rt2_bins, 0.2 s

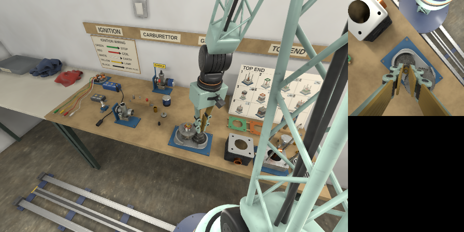R 464 -69 123, 0 0 -100, -10 100 0, 16. Base. Camera 58 187 669, 67 -20 -71, -29 -96 0

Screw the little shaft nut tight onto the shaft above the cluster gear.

0 128 128 128 128 128 125 255 128 128 128
